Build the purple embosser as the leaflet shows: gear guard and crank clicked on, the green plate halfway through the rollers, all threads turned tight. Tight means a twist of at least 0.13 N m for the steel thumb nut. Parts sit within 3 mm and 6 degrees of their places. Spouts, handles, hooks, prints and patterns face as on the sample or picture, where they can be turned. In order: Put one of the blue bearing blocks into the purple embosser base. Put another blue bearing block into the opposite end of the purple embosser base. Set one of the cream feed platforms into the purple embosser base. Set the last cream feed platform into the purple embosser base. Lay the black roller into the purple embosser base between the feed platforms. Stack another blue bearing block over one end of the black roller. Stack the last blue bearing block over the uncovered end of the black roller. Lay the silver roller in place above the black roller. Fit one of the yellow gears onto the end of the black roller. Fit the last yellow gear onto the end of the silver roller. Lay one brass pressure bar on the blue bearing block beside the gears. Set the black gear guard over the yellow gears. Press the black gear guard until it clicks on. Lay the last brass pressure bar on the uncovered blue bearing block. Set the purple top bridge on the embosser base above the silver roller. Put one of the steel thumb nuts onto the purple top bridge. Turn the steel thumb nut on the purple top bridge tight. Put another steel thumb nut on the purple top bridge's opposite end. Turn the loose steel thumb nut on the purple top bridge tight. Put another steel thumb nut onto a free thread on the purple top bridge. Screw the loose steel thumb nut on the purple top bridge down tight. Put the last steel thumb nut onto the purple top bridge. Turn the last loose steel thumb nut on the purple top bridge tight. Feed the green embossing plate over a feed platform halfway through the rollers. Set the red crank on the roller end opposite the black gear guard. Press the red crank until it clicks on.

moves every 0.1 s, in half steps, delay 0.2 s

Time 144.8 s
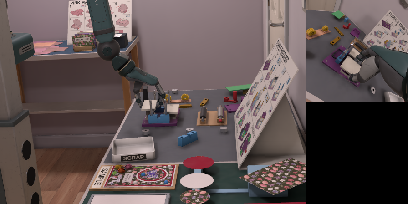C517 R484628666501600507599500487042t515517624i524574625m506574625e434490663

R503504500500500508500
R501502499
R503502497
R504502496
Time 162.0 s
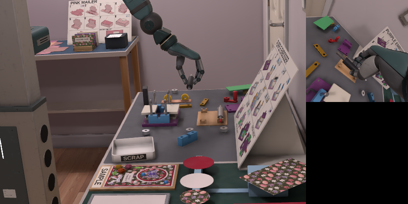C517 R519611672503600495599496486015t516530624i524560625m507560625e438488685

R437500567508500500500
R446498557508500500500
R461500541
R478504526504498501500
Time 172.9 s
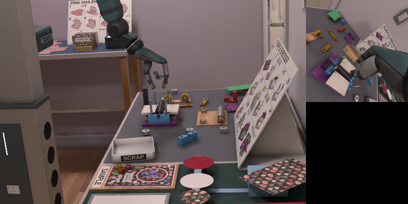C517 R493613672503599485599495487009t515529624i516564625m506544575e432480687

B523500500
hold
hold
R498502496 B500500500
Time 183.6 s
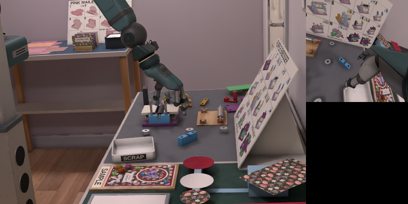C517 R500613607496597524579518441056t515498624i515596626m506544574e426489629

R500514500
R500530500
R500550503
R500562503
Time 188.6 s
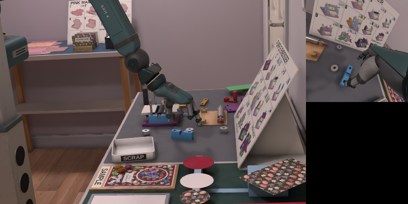C517 R510628615512598515586498449056t515498624i515596626m506544574e434502631

R493524510
R497532506499498501500
R499532501
R500526500
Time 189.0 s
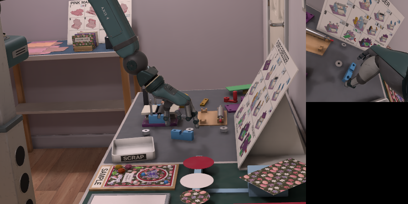C517 R508631617509599513589498454056t515498624i515596626m506544574e435504632

R500514500
hold
hold
Rt500506500i500497499
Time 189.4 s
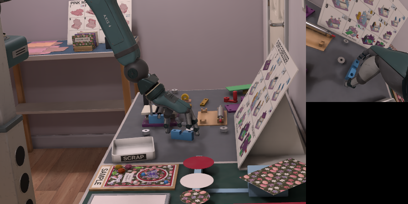C517 R508637617509599513589498454056t515498624i515596626m506544574e437508632

hold
Ri500497500
Rt500505500i500494500
Rt500505500i500494500
Rt500505500
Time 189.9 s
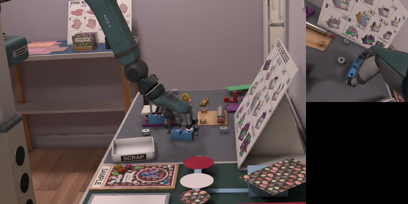C517 R508637617509599513589498454048t515504624i515591625m506544574e437508632

Ri500497500
Rt501513500i501488500m500500498
Rt501522499i501478499m500500497
Rt501525498i501475498
Rt501526497i501474497m501500497
Rm501500497
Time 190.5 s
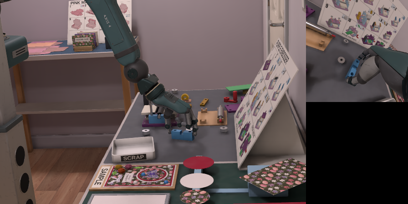C517 R508637617509599513589498454043t515508624i515587625m506544572e437508632

Rm500500497
Rm500500497
hold
R500498500m500500497
R500484500
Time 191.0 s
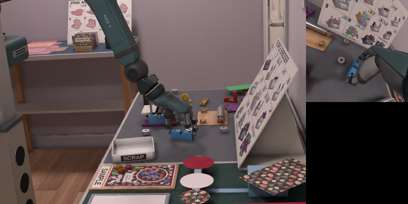C517 R508637617509599513589498454042t515508624i514587625m506544568e437508632

R500462500m500500497
R500432500
R499412501
R499406504500498500500m500501498
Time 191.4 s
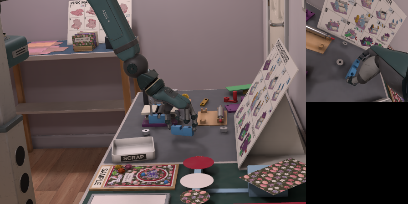C517 R508631617509599513589498454042t515508624i514587625m506544565e435505632

R497414511
R492438529500496500500
R486462547500492500500
R478482573499486501500
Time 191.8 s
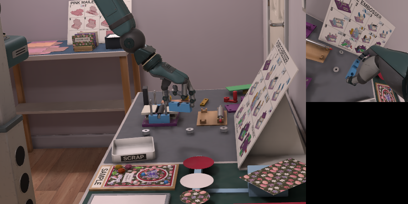C517 R507611620509599513589498455043t515508624i514587625m506545563e427488636

R474494594500484503500
R470500604501482501500
R468502607500480500500
R469500608500480500500
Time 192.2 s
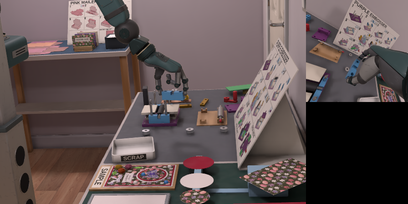C517 R502609635507599514593498464043t515508624i514587625m506545562e426483642

R470500607501480501500
R473500598501482501500
R475502584500484500500t500525497i503474498
R483504558500488500500
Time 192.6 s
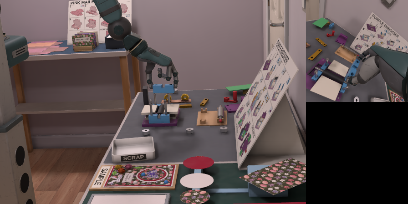C517 R496609657505599514598499479043t515508624i514587625m506545562e424480652

R491506533500494500500
R498504514
hold
R500500503
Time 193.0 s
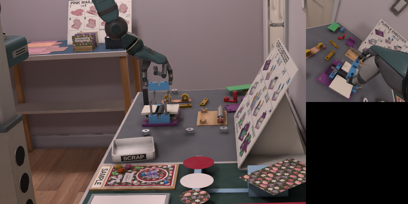C517 R492610668504599515599498486043t513508624i516587626m506545562e424479658

R499500501500500500500
hold
hold
Rt503525497 B504500500
B516500500
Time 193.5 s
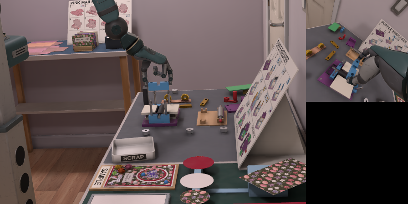C517 R492610668504599515599498486043t513508624i516587626m506545562e424480658

B527500500
B529500500
B519500500
R500498494
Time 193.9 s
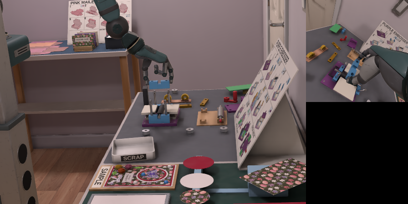C517 R494610676504599515599498486043t514508624i516587626m506545562e426480667

hold
hold
hold
hold
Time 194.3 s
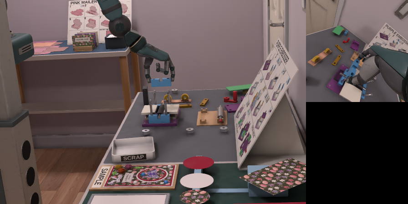C517 R495610678504599515599498486043t514508624i516587626m506545562e426480669

hold
hold
hold
hold
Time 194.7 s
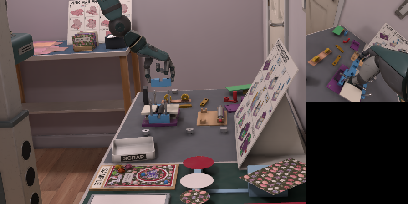C517 R495610678504599515599498486043t514508624i516587626m506545562e426480669

Rt503525497
R497508500501502499500
R497514500503504500500
R497512500
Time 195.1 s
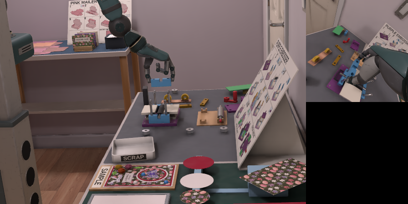C517 R495610679504599515599498486043t514508624i516587626m506545562e426480669

hold
hold
hold
hold
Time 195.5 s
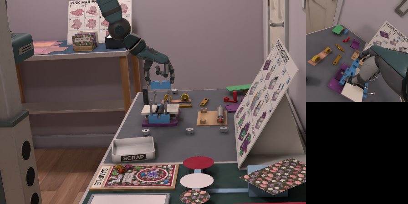C517 R494612679504599516599499485043t515508625i516587626m506545562e427481669

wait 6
R500502500499498499500
R501506499
R501508499
R501510499
R500510500
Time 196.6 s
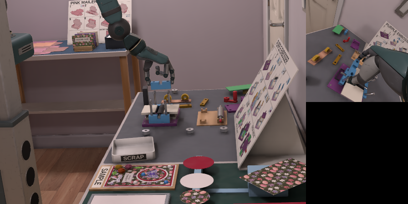C517 R494613679504599516599498485043t515508625i516587626m506545562e428482669

R500510500
hold
hold
hold
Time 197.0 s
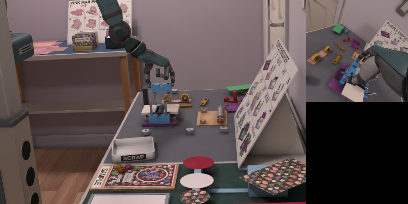C517 R495615678504599516599498485043t515508625i516587626m506545562e429483669

R500508500
R500514500
R500516500
R500512500
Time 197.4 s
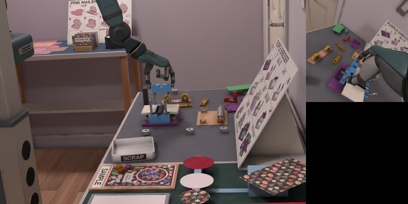C517 R495616678504599516599498485043t515508625i516587626m506545562e429484669

R499508499
hold
hold
R500504500
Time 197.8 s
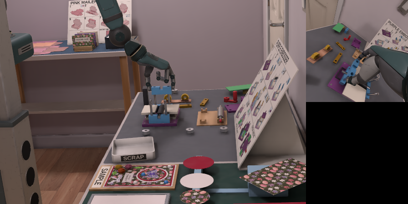C517 R495617678505599516599498485043t516508624i516587626m506545562e430485669

R501502499
R503504500
R504504498
R501504499
R500504500
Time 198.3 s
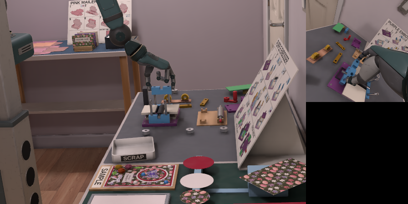C517 R495617678504599516599498485043t516507624i516586626m506545562e430485669

R497504500i501476497
R494504500
R494504500
R496502502
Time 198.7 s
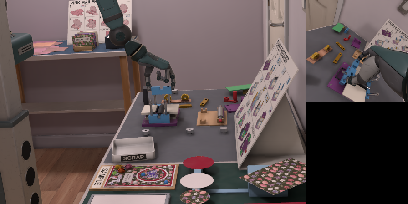C517 R495617678505599516599498485043t516507624i516586626m506545562e430485669

R499500501
R501500499
R501502499
hold
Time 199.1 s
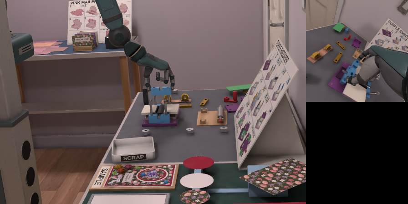C517 R494618679505599516599498485043t516508624i515587626m506545562e431485669

R500502500
hold
Rt500526497
hold
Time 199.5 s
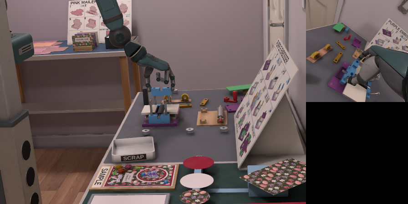C517 R494618678504599516599498485043t516507624i515586626m506545562e431486669

R500502500
R500512500
R500526500
R500536500
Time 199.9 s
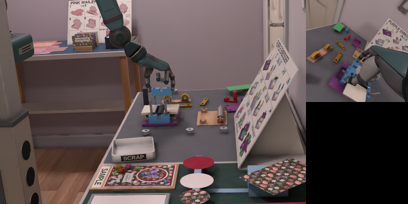C517 R495619678504599516599498485043t515508624i515587626m506545562e431486669

R503536500
R500528500
R500516500
R500506500
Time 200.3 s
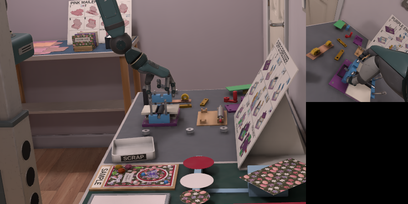C517 R495625678504599516599498485043t515508624i515586626m506545562e434491669

hold
hold
Rt501519499i502481499
Rt500507500i501494500
Rt500499500i500501500
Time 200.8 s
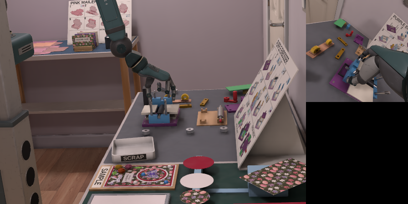C517 R495627679504599516599498485043t515508624i515587626m506545562e435493669

Rt500497500i499503500
Rt500495500i499505500
Rt500493500i500507500m500499505
Ri500504500m500498507
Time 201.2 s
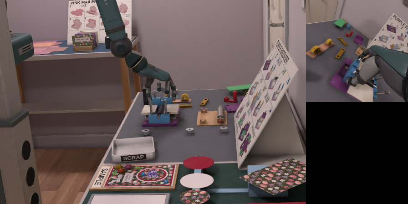C517 R495628679504599516599498485047t515505624i515589626m506545562e435493669

Rt501497500i501501500m500499508
R500498500m500500506
R500484500m500500505
R500468500
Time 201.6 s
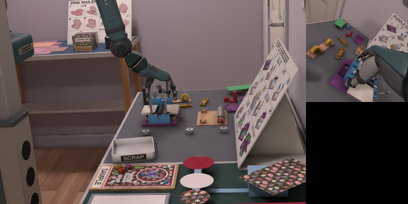C517 R495627678504599516599498485054t515499624i515594626m506544571e435493669

R500446500
R500434500t500499500i500502500
R503442503500498500500
R506462511497496500500
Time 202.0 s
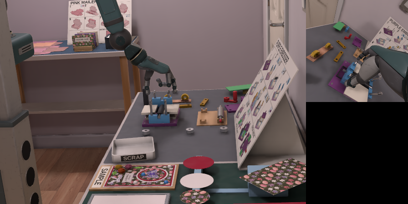C517 R495619678505599516599498485054t515499624i515593626m506543574e432488669

R522482529496488499500
R539494548494482500500
R551500568492476500500
R560500579490472499500
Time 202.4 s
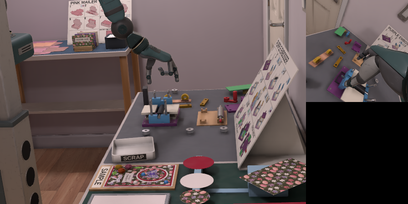C517 R499612684504599513600497493056t515498624i515595626m506543574e428483672

R564500583489472497500
R565500586489472497500
R563498585489474497500
R563498585490474496500
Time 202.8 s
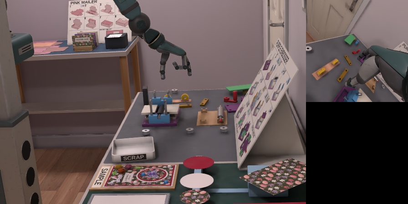C517 R511612699503600506599497512056t515498624i515595626m506543574e431488678

R563500585490474496500
R563500585490476496500
R563498585490476496500
R560500582490476496500
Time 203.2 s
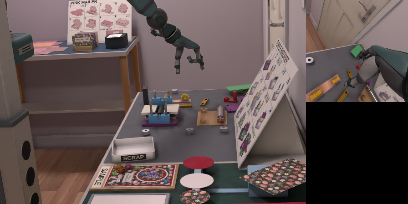C517 R525612716504600498595497532056t515498624i515595626m506543574e435498686

R549510568493482496500
R535524550496486496500
R522544529497492497500
R510558515499496499500
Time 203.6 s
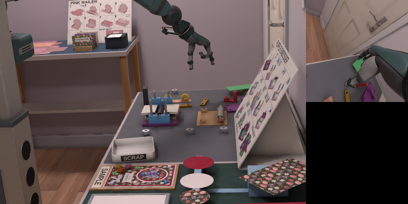C517 R537613732506599492589498546056t515498624i515595626m506543574e439514693

R504554507
R501538501
R500518500
hold
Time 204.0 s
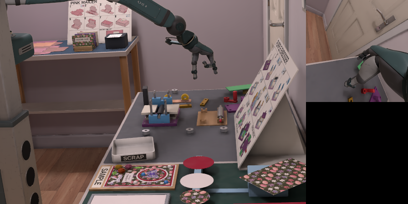C517 R540625735507599491587498549056t515498624i515595626m506543574e441529695

R500500500
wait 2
B506500494
B518500484
B530499472
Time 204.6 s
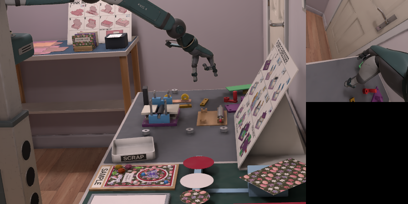C517 R540626735507599491587498549056t515498624i515595626m506543574e441530695

R503504503 B541499462
B551498454
B558497448
B562497444
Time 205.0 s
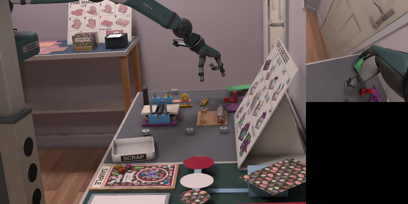C517 R548626732507599490591498542056t515498624i515595626m506543574e447530700

R501500499 B565497443
B564497443
B560497444
B555497450
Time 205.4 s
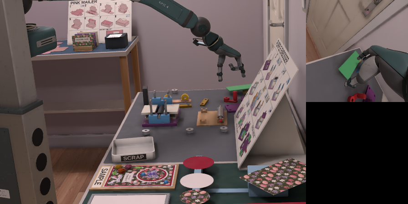C517 R567626725505599489596498526056t515498624i515595626m506543574e461530710

R499498499 B548498457
B538498467
R499500501 B526499477
B514499488
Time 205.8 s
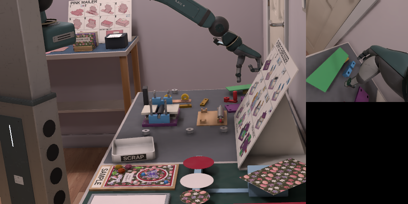C517 R584626714503599489600498510056t515498624i515595626m506543574e478530717

R497498500
hold
hold
hold
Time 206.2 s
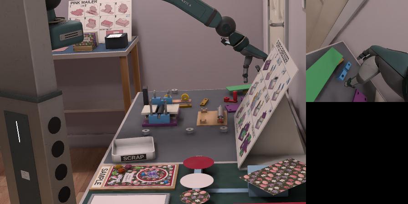C517 R587626712503599489600498506056t515498624i515595626m506543574e481530718

hold
hold
R499508504 B500500500
R500514508
